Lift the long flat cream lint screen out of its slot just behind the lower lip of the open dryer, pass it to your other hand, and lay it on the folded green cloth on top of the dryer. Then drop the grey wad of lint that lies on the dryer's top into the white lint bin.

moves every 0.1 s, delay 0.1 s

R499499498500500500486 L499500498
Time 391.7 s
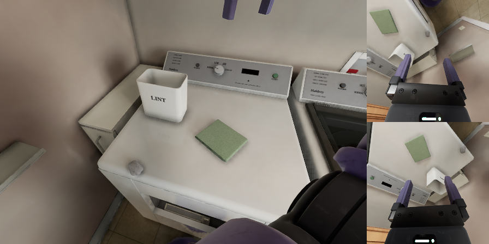C548 R526516321500600500412500453068e559495284 L472506285500600500412500453068e456483237

R496503498500501501500 L496503500501502501500
R490508499500503503500e500507508 L492508504502505502500e493505506
R484513501499505506500e500512512 L487513510503509504500e487508510
R478518503498506508500e500513513 L482517514504511506500e485509511
R473523503498507510500 L478521518505514507500
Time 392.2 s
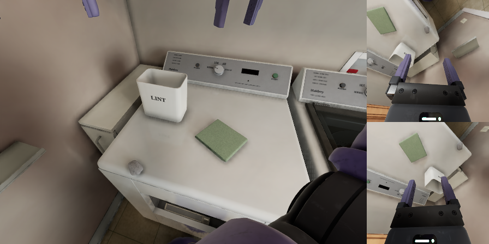C548 R519522322492600498409492459054e559499288 L467512290494600504407496464068e450486239

R468526502497509512500 L476525521506518509500
R464529501496512514500 L475527522507521511500
R461532500495513516500 L474528524508522512500
R459532499494513517500 L474528525508522512500e486510506
R458532498493514518500 L476527525508523511500e487510505
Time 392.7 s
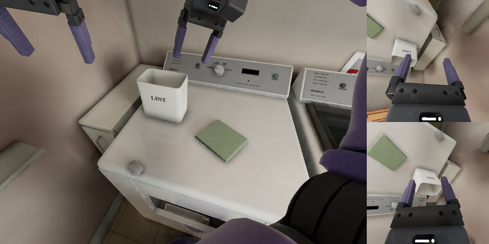C548 R499539324465594495408465481054e560507293 L453527304479595522402479501068e442491242

R458532496492515518500 L478526525509523511500
R459531494490515519500 L480526525510522511500
R460529493489514520500 L481526526511522511500
R463527492489514519500e494516510 L483525526511522511500
R466524490488514519500e493515509 L485525525511522511500
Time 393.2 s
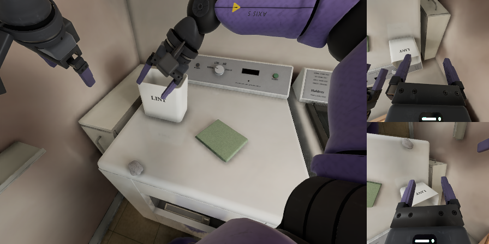C548 R477556321434574492425435515054e558516299 L442542320476584548417456535068e433498244

R469522488487514519500 L487525524512522510500
R472521488486514518500 L488526524513522510500
R475519487485514517500 L489526524513522509500
R477517486484513516500 L490526523513521509500e485531509
R480516485484513516500 L490527521513521510500e486535509
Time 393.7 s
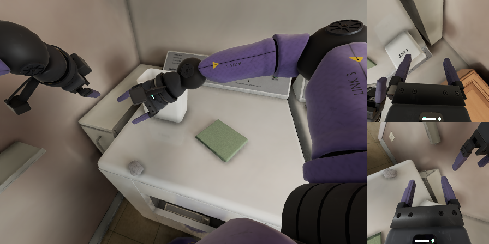C548 R461567316412547496458425551054e555527303 L436557335488566574446433551068e425510247

R484514484483512515500 L490530519513521511500e487540508
R488512483481511514500 L490532516513519513500e489544507
R491511483480511514500 L490535511514517514500e489552504
R494509484480510513500 L490538505516515515500
R498508484480509513500 L489540496516513518500
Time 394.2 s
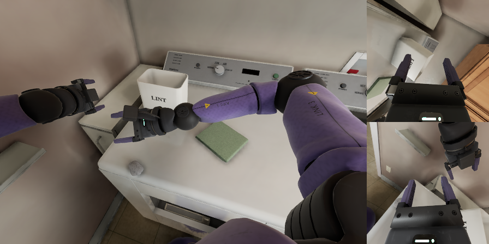C548 R455574308402521504491443582054e555548303 L431576343504544590484411544068e418537248

R501508483479508513500 L488539487516510519500
R505508483478507513500 L489536476515509520500
R508507484478506512500 L489533467513509522500
R511507484478506512500 L490529460510510522500
R514508484477506512500 L492526455506511522500
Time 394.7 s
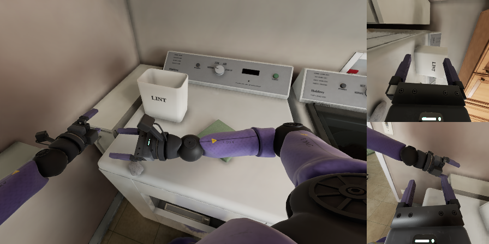C548 R458579300401501513513482598054e561571289 L426595330510523597528406519068e418569230

R519510483477505511500 L496523454503513522500
R524511483477504511500 L499520454501515520500
R530513481477503511500e509528424 L502518456499516517500
R536517479477503511500e508515422 L503517460497516515500
R540519478479502511500e506502427 L504515465497515512500
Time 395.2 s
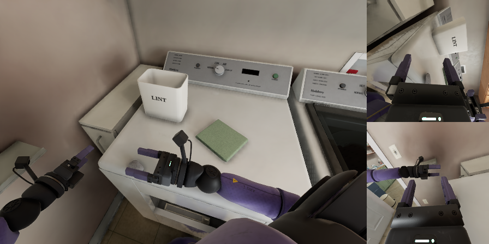C548 R473586291403489523519530594054e568587252 L424607306528529592564423505068e416573210

R541520477482502510500 L505514470497513510500
R541520477485502508500 L505512475497511508500
R540522476487503507500 L504510479497509507500
R538524476489504506500 L503506486498506505500
R536526476490506504500 L502502494
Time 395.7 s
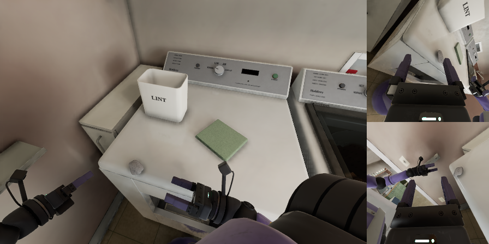C548 R495598278407483532517557580054e570579224 L426613294540538583574433495068e415571204

R535529477490508502500
R533533478490509499500
R530537480490511496500
R527542483490513493500 L501499499
R524545486489515489500
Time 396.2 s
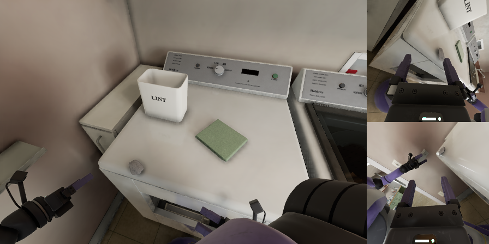C548 R513618267415496552535570563054e566574213 L426613293540538583574433495068e415571204

R523547487488516486500
R522547487488515484500
R522547486487514482500
R522544487487512482500
R521540487487510483500
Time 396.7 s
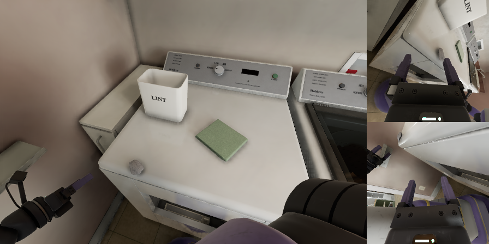C548 R526644259437534570570564532054e557575208 L426613294540538583574433495068e415571204

R520536488487509484500
R520531490488507486500
R519526492489505488500
R517523493490505489500
R514519494492504491500
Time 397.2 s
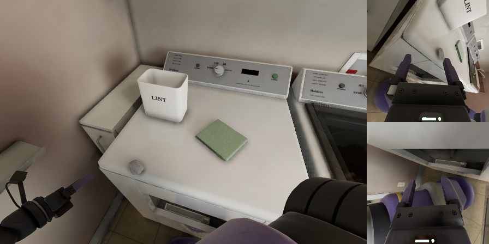C548 R536660254458563566587548509054e554577208 L426613294540538583574433495068e415571204

R511515496494503493500
R508509497496502495500
hold
hold
R501500500
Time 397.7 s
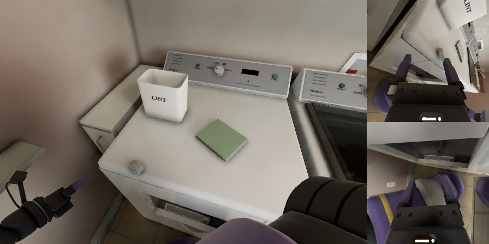C548 R539665253465569563591542504054e553578209 L426613294540538583574433495068e415571204

hold
hold
L502499499
hold
L502499500
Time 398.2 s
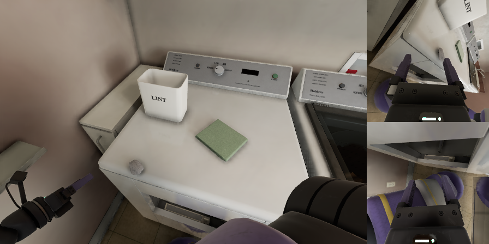C548 R539665253465569563591542504054e553578209 L426613293540538583574433495068e415571204

hold
hold
R501501499
R501503499 L501502499
R501507500e501507500 L501506499e500508500
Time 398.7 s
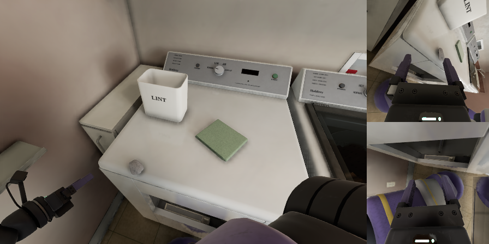C548 R539665253465569563591542504054e552579209 L426614294540538583574433495068e415571204

R501512500e500512499 L502511500e500514499
R501516499e499516499 L502515500e500518499
R501519499e498519500 L501519499e500520500
R502523499e496523502 L501523499e501523501
R501526499e496525504 L501525499e502525501
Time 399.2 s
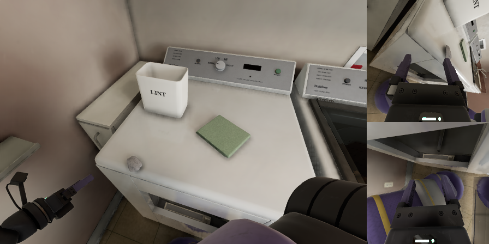C548 R540666252465569563591542504054e552579209 L426614293540538583574433495068e416572203

R501524500e497523503 L502523500e502524501
R501521500e498520501 L502520500e500521501
R501520499e498519500 L501519499e499520500
R501520499e499520500 L501520499e500521500
R501521500e499520501 L501520500e500521501
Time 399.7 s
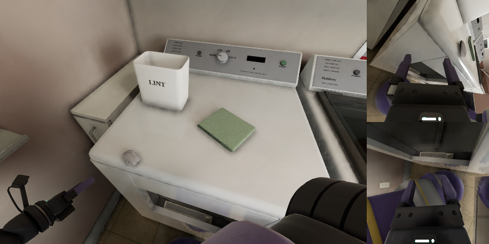C548 R540666251465569563591542504054e551579209 L427615292540538583574433495068e417573202

R501519500e499519500 L501519500e499520500
R501520500e498519500 L501519499e499520500
R501521499e498521502 L502520499e500521500
R501520499e499520501 L502520500e500521501
R501520500e499520501 L501520500e499521501
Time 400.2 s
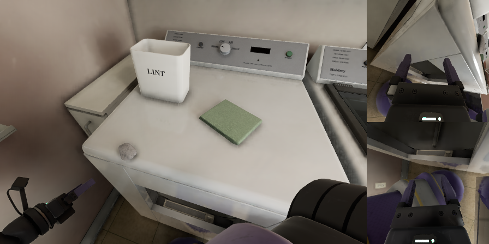C548 R541666249465569563591542504054e551579208 L428615290540538583574433495068e417573201

R501519500e499519500 L501518499e499520500
R501519499e498519501 L501518499e499520500
R501520499e498520502 L501519500e499520501
R501520500e498520502 L501519500e499520501
R501519500e498519501 L501519500e499520500
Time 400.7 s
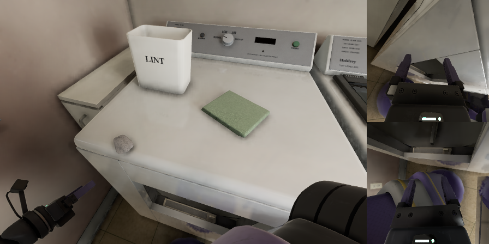C548 R542666248465569563591542504054e551579207 L429615289540538583574433495068e417573199

R501520500e498519501 L501519499e499520500
R501520500e499519501 L501519499e499520500
R501520500e498520502 L501519500e499521501
R501520500e498520502 L501519500e499521501
R500519499e498519501 L501518500e499520500
